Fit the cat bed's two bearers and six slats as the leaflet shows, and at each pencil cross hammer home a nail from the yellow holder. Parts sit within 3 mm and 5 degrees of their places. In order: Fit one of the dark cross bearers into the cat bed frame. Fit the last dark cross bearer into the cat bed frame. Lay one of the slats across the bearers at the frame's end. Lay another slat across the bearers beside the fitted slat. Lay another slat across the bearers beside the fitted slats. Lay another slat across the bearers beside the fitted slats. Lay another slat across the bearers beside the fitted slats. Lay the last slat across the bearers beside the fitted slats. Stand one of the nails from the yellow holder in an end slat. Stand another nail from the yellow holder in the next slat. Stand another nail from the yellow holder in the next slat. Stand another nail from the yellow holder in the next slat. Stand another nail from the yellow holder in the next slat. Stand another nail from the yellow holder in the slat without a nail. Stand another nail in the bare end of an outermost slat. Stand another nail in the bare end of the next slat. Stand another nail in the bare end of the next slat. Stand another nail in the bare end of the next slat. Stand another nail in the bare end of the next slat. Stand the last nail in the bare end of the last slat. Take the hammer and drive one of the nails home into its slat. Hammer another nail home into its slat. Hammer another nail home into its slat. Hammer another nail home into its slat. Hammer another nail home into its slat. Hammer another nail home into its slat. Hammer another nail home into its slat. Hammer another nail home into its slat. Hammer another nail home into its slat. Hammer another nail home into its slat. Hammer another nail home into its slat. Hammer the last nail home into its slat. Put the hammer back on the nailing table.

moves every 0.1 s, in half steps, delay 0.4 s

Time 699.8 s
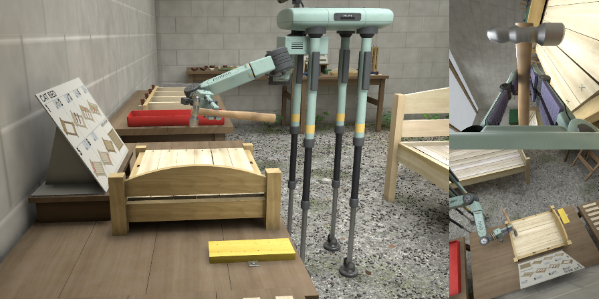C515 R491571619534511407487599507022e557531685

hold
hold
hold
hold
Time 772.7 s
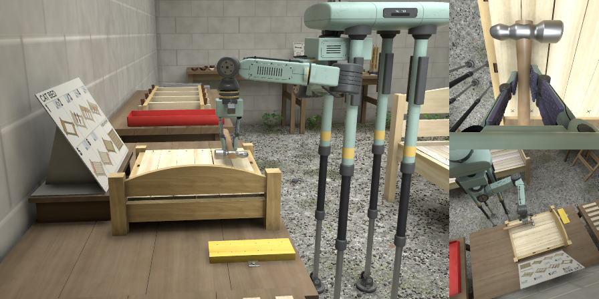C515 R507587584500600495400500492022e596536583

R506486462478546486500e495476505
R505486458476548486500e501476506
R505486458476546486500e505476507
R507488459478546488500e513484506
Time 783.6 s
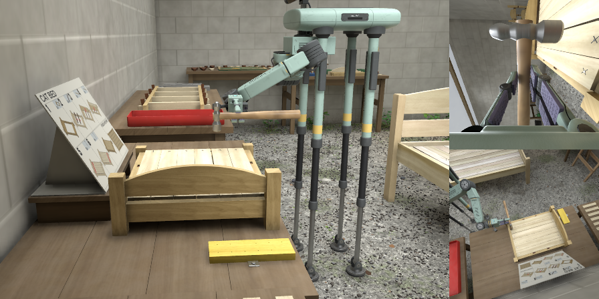C515 R515572622505507400499600507022e590524689

R500522500
R502538500500498500500
R502546500
R502540500
R502532502
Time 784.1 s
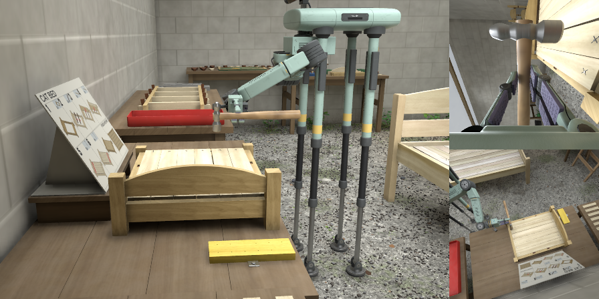C515 R514573622505507400499600507022e590524688

R500514500
R500504500
hold
hold
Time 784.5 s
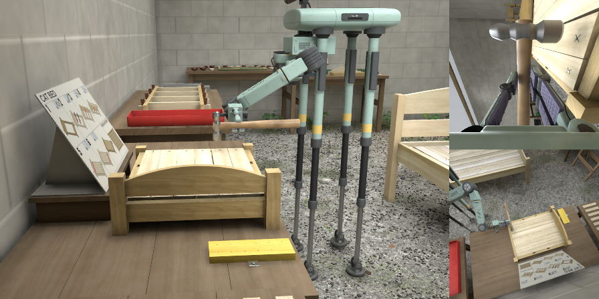C515 R515582622506507400499600507022e588530687

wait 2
R502496500
hold
R500496500500498502500
hold
R500498500
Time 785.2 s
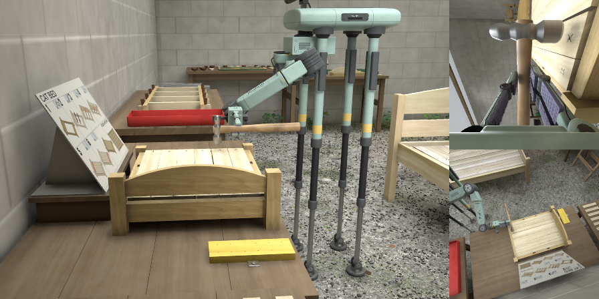C515 R515584622506507400499600507022e588531686

R511488498497500506500
R557432487495500530500
R588396480495498546500
R528500490499498508500
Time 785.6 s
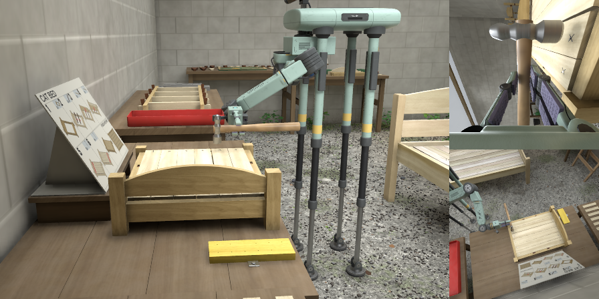C515 R515583622506507400499600507022e588531686

R427652511503498456500
R435610512501500468500
R539420496496502528500e567462523
R580368491500502538500e616428537
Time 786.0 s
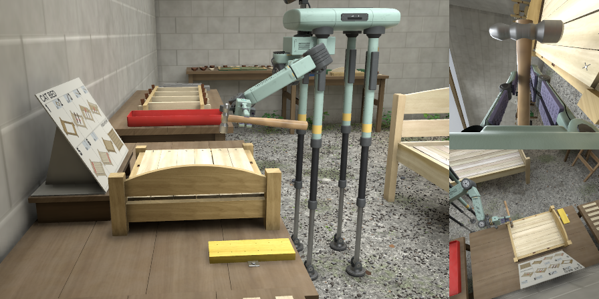C515 R524572619505507400482598505022e600526690

R493516503502500490500e481510495
R412654516504500452500e375584460
R469542505498500489500e468526487
R573356489493500545500
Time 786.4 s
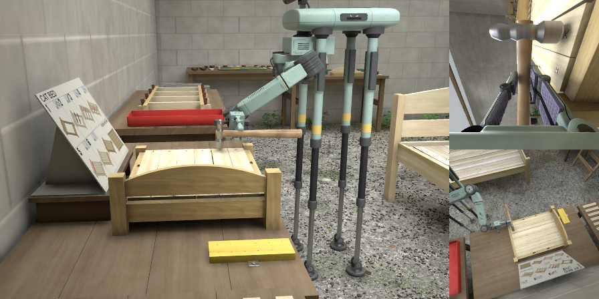C515 R520582620507506400489599506022e593531687

R554412494500502522500
R446604512503502466500
R421638514502500460500
R516456499496500515500
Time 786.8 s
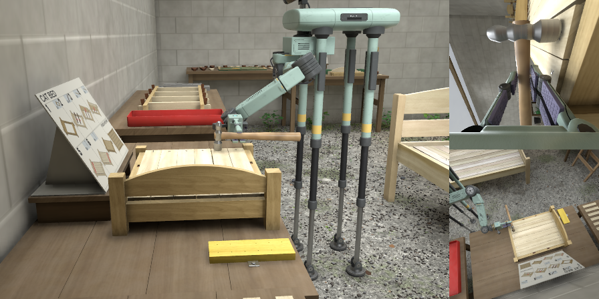C515 R516588620508505400495600505022e588535686

R582356491501502543500
R512480500500502502500
R419650513504500452500e378584462
R452578509500500478500e441546478
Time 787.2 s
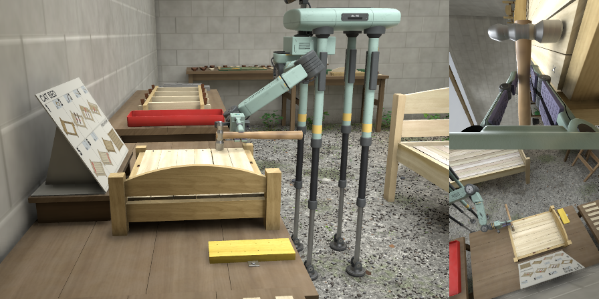C515 R515590620508504400498600504023e586535685

R560378491494500540500e594442533
R568354495501502535500
R472476512502500486500
R410582520503500458500
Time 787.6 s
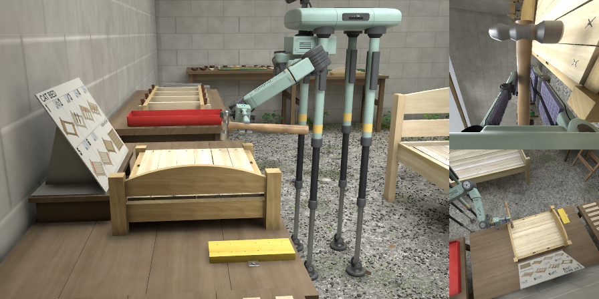C515 R518587620507507400497600507022e589533686

R439578515
R491532507
hold
R498504500
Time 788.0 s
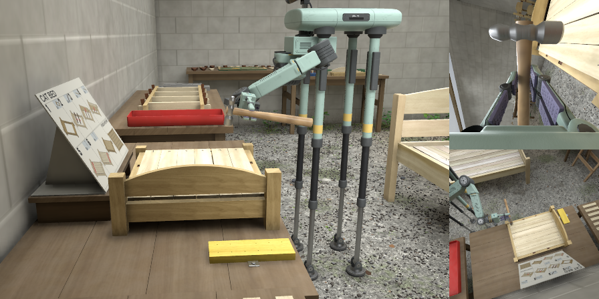C515 R523572620506507400487599506022e597525690

R498500500500500500500
R500498500
hold
hold
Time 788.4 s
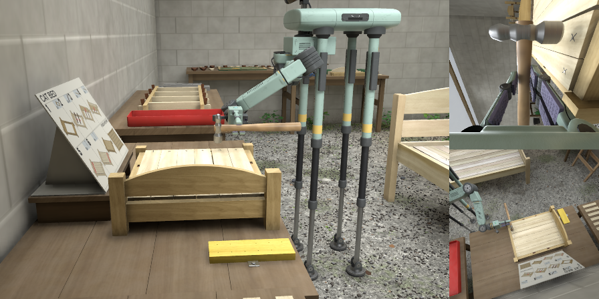C515 R515583622507507400498600506022e587530686

hold
R486498500
R470498499
R446498497500498500500
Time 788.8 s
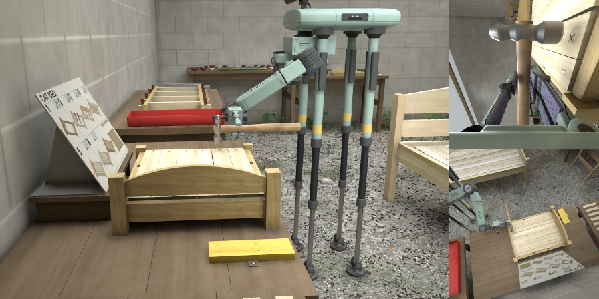C515 R515584621507507400499600507022e587531686

R436496496500496500500
R438496496
R458498499
R478498500
hold
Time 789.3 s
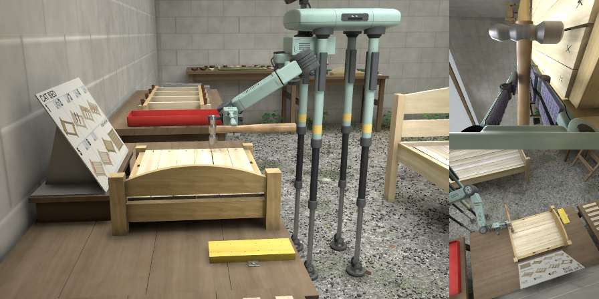C515 R509584621508507401499600507022e581532686

R500496500
hold
R509486497497500506500
R553430486495500530500
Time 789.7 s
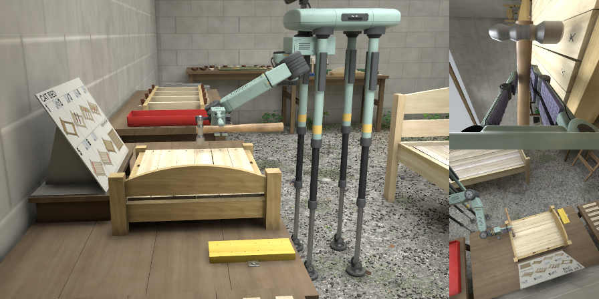C515 R499583620509507401499600507022e573535685

R584396479495500546500
R522512491499498506500
R431658511503498454500
R454582509500500478500
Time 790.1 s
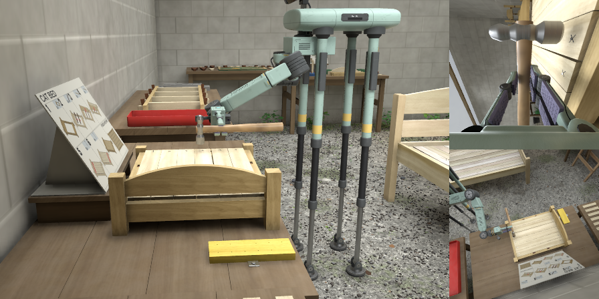C515 R500583620509507401498600507022e573534685

R554384492494500538500e589442514
R550414494500502522500e568454507
R452598511503500466500e422560492
R439612513501500468500e419558487
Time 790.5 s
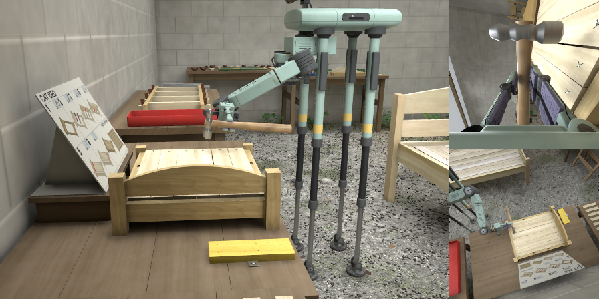C515 R503586618509507401495600507022e575536685

R537414494495500530500e565452512
R562390492503504531500e590434510
R470564507504500476500e444536495
R431634513502500462500
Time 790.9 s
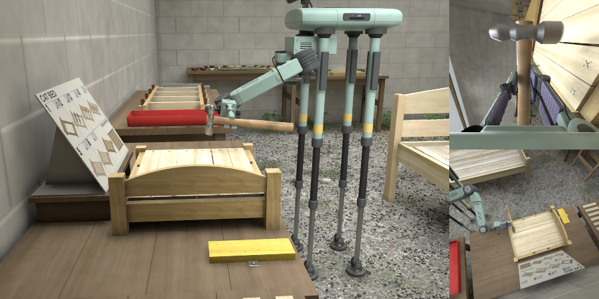C515 R505583618509508401493600507022e577535685

R512462498496500515500
R568370493498502536500
R495516503502500488500
R429640515505500458500
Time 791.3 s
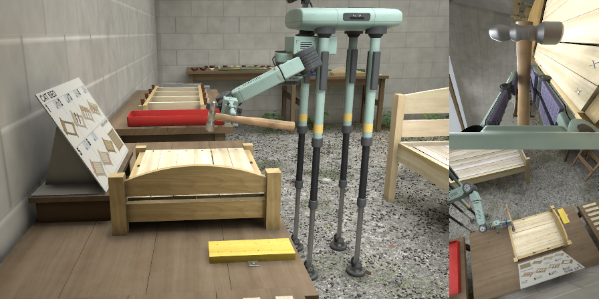C515 R507580618509508401489599507022e580533685

R490504500495500503500
R569340489493500545500
R526398500498500512500
R434548520505500466500
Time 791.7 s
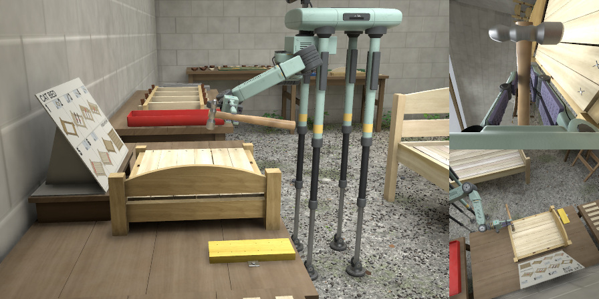C515 R508577618508508401488599507022e581532686

R422596518502500464500
R474550508
R506512503
hold
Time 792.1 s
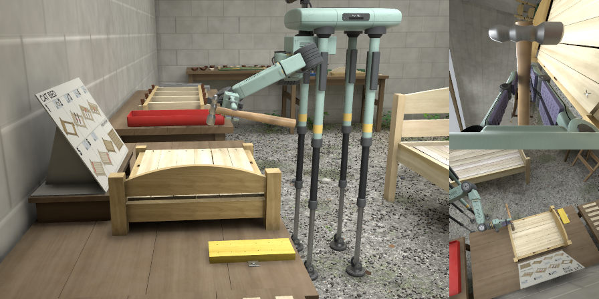C515 R510569618508507401483598506022e584527687

hold
R500498500
R502496500500500500500
R500498500
